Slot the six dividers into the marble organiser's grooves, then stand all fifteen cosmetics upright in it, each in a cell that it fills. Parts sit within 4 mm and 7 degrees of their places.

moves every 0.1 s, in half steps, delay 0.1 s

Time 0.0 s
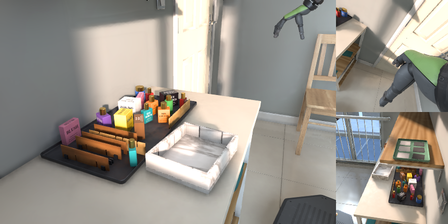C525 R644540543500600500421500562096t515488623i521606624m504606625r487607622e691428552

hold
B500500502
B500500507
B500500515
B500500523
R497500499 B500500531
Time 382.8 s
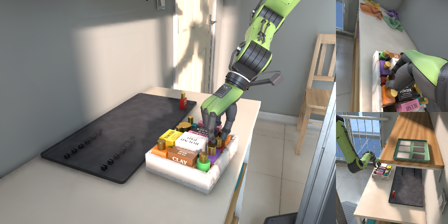C525 R533581383498600498411498454009t516529624i516561626m506545563r490543556e584516462

R500486500t499500500i499503500m500499505r500498504
R502478499498500501500m500499504r500497506
R502468499499500503500t499500500m500499508r500497507
R498462501499502503500i500501500r500500506
R485456500499508503500
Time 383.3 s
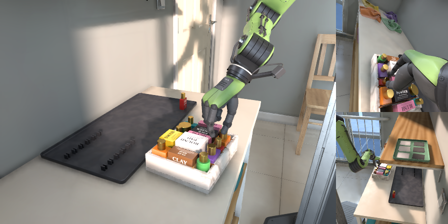C525 R533575383497600497411496454010t515529624i515565626m507543570r490540563e581512465

R470458500500516504500t500496501i500504500m500500502
R451472502501526502500m500500502r500500501
R438488503501536502500t500496500m500500502
R432496504501538502500m500500502
R433496506499538503500
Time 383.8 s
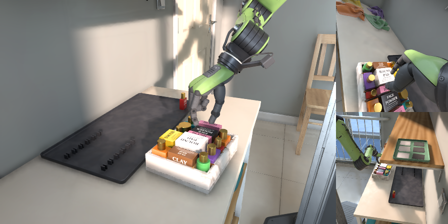C525 R520569384494600499403494478016t515525624i515568626m507543573r490540566e573512460

R433494508499538503500
R433494512501538502500
R432492515501538502500
R435492516499538503500
R436492519499538503500
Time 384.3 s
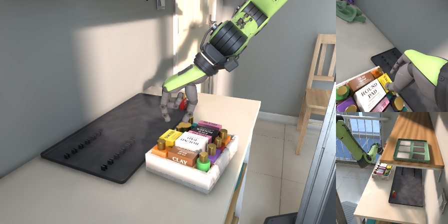C525 R503568387493600500401493512016t515524624i515569626m507543574r490540566e566515450

R437494526501538502500
R441496530501538502500
R447502532500538500500
R454510535500538500500
R463518536499538498500
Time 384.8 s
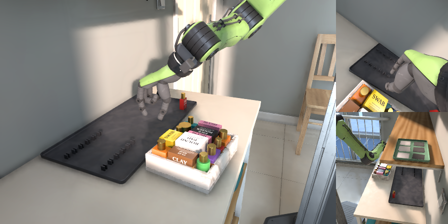C525 R489569394493600503411492545016t515524624i515569626m507543574r490540566e560515441

R473526538499538498500
R482534539498538496500
R491534535500532496500
R499530527500524496500
R500516515499514498500
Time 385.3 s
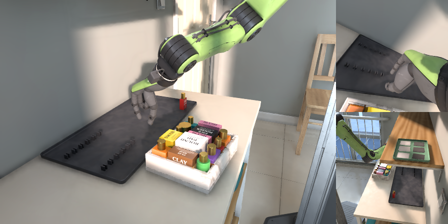C525 R485577402497600504428495570016t515524624i515569626m507543574r490540566e557516434

hold
R501498502
hold
B499500499
B491500492
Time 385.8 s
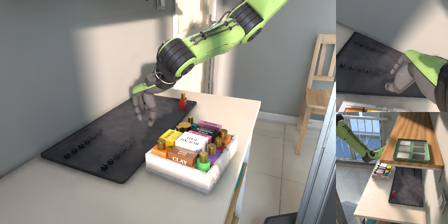C525 R485578403497600504430496571016t515524624i515569626m507543574r490540566e558516434

B477500478
R502498505 B462501460
B450503446
B443503440
R504498505 B442503442
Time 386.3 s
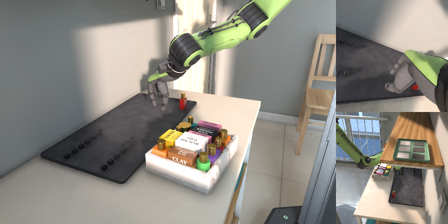C525 R499578443498600504441495580016t515524624i515569626m507543574r490540566e576516462

R501498497500500500500 B448503447
R499500494 B458502455
B471502471
B487501488
R495500493
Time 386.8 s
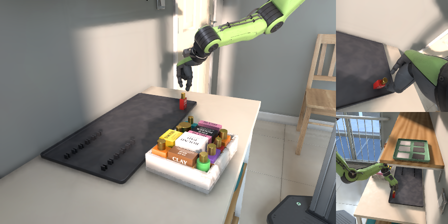C525 R519577479498600504452496588016t515524624i515569626m507543574r490540566e597516487

hold
hold
hold
hold
hold
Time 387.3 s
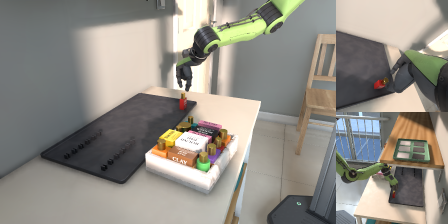C525 R518577477498600504452496587016t515524624i515569626m507543574r490540566e596516486

hold
hold
hold
hold
R499508498498498501500 B500500500
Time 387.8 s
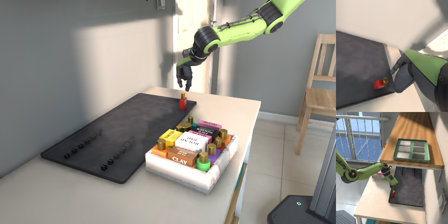C525 R518578476499600504452496587016t515524624i515569626m507543574r490540566e596516486

R497518497497496499500
R497524497497496499500
R497524499497498499500t500504500i500495500
R500522500497500499500t500505500i500494500
R500516500497500499500t500505500i500493500
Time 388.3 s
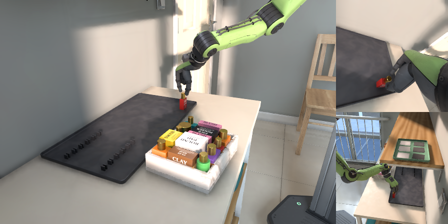C525 R517583476500600502450498586012t515527624i515565626m507543574r490540566e596518484

R500508500t500504500i501493500
Rt500504500i501493500
R502500499t500504500i501493500
Rt500501500i500496499
Rt500506498i501493497m500500499r500500499
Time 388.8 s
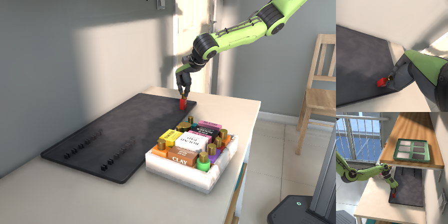C525 R517584476500600501450499586006t515530625i516558627m507543574r490540566e596518484

Rt501511496i502489495m500500497r500500497
Rt501512496i502489496
R500500500t501512496i502489496m500500497r500500497
R500498500t501512497m500500497r500500497
R500492500i502488496m500500497
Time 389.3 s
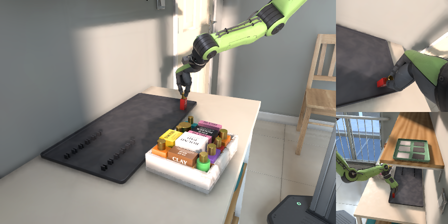C525 R517584476500600501450499586004t515531624i516558625m507543570r490540561e596518484

R499484498503500501500m500500497r500500497
R501476497503500501500
R501468497503500501500m500500497r500501497
R503456497505500502500
R501446493507498501500t502512497m500500497
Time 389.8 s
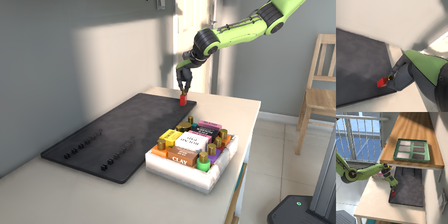C525 R517577476498600504450496586004t515531624i516558626m507544566r490541557e596516487

R507448486507492501500r500501499
R513460481504486500500
R521480473502476499500m500501498r500501499
R527496466499468498500
R533506461499464498500
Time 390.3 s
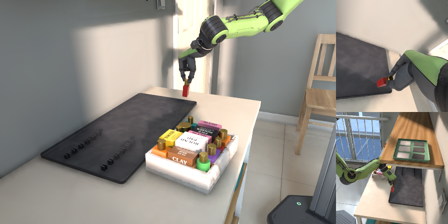C525 R521569470497600507436493577005t515531624i516558626m507544563r490543556e599515492

R536506462499464498500
R538504461497464499500
R538502461497464499500
R542500462499464498500
R545498463499464498500
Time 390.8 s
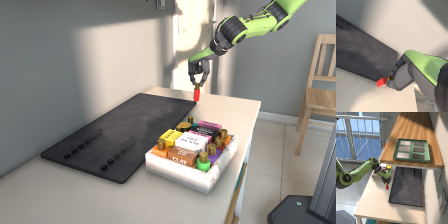C525 R531569461497600505415495552005t515531624i516558626m507545563r490543556e607515498

R547496464499464498500
R547496464497464499500
R550494465497464499500
R551492467499464498500
R553488466500464500500
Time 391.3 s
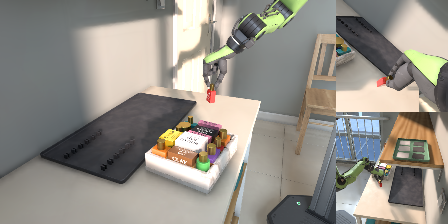C525 R544567452496600503402495521005t515531624i516558626m507545563r490543556e615513505

R555488467498464501500
R558486468498464501500
R560486471500464500500
R560484471500464500500
R559484474500466500500
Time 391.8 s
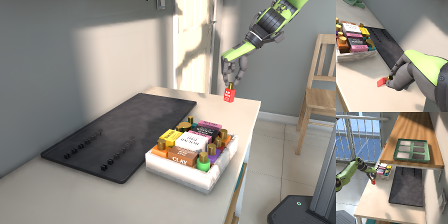C525 R558563444495600501401495488005t515531624i516558626m507545563r490543556e621509512

R551484477500470500500
R541486484500478500500
R525494491500488500500
hold
hold
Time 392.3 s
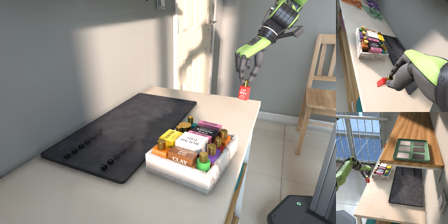C525 R566561440494600501404495472005t515531624i516558626m507545563r490543556e625507515

hold
hold
R490498483498502501500
R477498464497504503500t503512496i501489496r500501500
R465500446499504503500
R459500437502504499500
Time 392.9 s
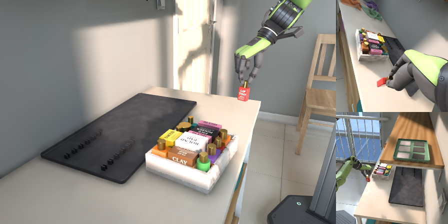C525 R563561436493600499404493474005t516532624i516558626m507545563r490543556e627516505

R457500434504502498500
R458498435505498496500
R464498444507496495500t501511497i502488496
R472498456507496495500
R484498474503498497500
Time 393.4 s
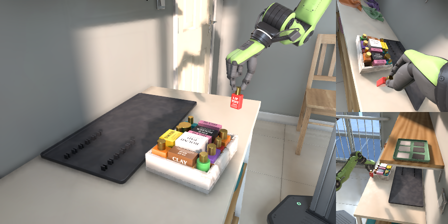C525 R553561420497600503404498473004t517532624i516558626m507545563r490543556e623530480

hold
hold
hold
hold
hold
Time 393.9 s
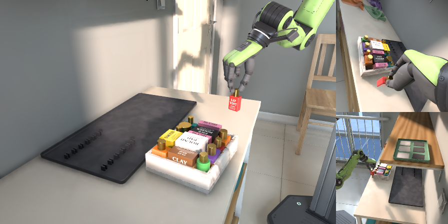C525 R552560418498600504404499472005t517532624i516558626m507545563r490543556e622530479

Rt500511497
R500502500
hold
hold
hold
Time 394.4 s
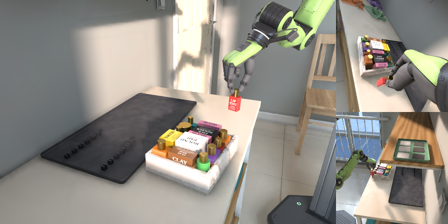C525 R552561418498600504404499472005t516532624i516558626m507545563r490543556e622530479

B504500504
B516500515
B530501528
B536501534
B530501527
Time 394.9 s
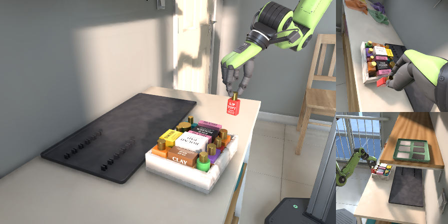C525 R546561403498600503406499466005t516532624i516558626m507545563r490543556e611530468

B516500513
hold
R512492512
hold
hold
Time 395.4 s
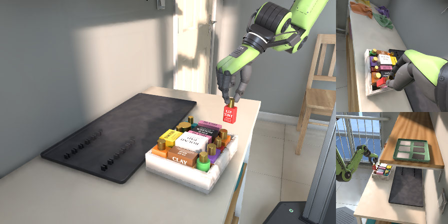C525 R544560398497600503407499464005t516532624i516558626m507545563r490543556e608530464

hold
hold
Rt499511497
hold
hold
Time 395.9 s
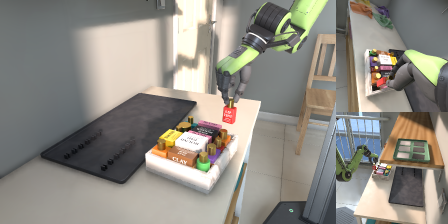C525 R543560397497600504407499464005t515532624i516558626m507545563r490543556e607530464

hold
R501518502501494502500
R504536505501490502500
R502542505
R499538503498496501500t502511497
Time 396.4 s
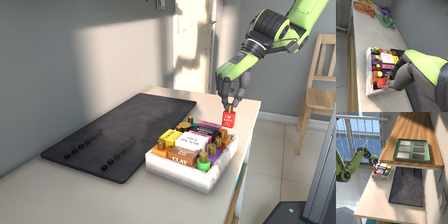C525 R543566398497600504409499460005t514532624i516558626m507545563r490543556e610530465

R497530499497498499500
R499524498
R500516500
R501510502
R500510500
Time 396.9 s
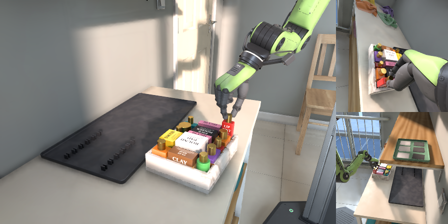C525 R543572398497600503409499459005t515531624i516558626m507545563r490543556e611531466

R500510500
R500506500
R500502500
hold
hold
R500510500499504498500
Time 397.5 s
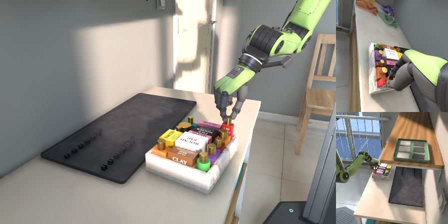C525 R543574398497600503409499459005t515531624i516558626m507545563r490543556e612531465

R500522500497506497500
R500526500497504497500
R501524502
R501522502
R500518500
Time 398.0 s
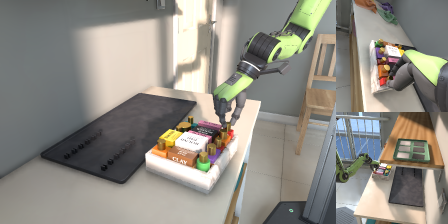C525 R543580398499600501408500461005t515531624i516558626m507545563r490543556e613531465

R500512500500500500500
R499508498t503512497
R500504500500500500500
hold
R500500500
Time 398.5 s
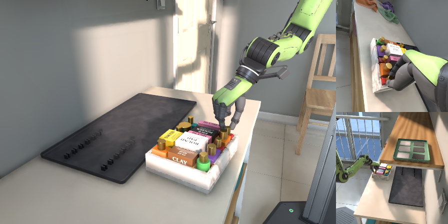C525 R543582398500600501408500461005t516532624i516558626m507545563r490543556e613531464

hold
Rt501509497i502491497
R500498500t500503499i500497499
Rt500499500i500501500
R500496500t500498500i499502500
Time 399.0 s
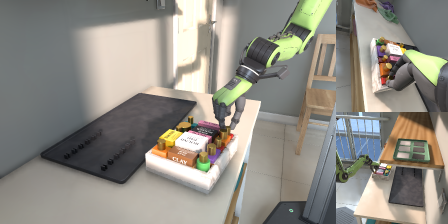C525 R543582398500600501408500461006t516531624i516559626m507545563r490543556e613531464

Rt500498500i500502500
R500494500
R500492500t500499500
R500486500t500501500i500503500m500500502r500498504
R502480499t500502500m500499507r500499505
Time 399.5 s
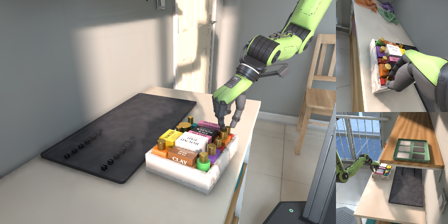C525 R543580398499600501408500461009t516529624i516561626m507545563r490543557e613531465

R502470499501500502500m500499505r500499505
R500458500t499501500m499499507r500499505
R500438500502502504500m499500505r500499504
R502424499502502504500t499496500i499504499m500500505r500499504
R502426499503502503500t500487500i499512499
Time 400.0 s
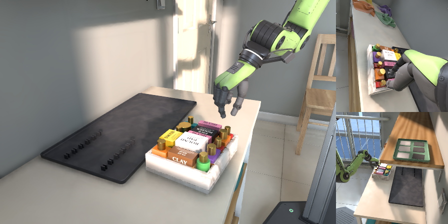C525 R543567398497600502407498462009t515530624i516564626m506543573r490541565e610530466

R501436497503502503500t500480500i499520500
R499448498503502503500t500475500i500524500
R500458500t500480500i500519500
R500474500501500502500
hold
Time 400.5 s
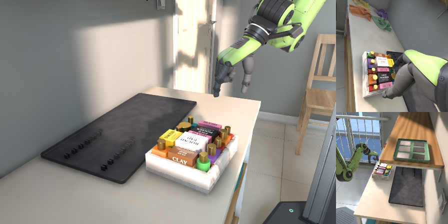C525 R543554398494600504407496463053t515500624i515593625m507543574r490541566e605529465

hold
hold
hold
hold
hold
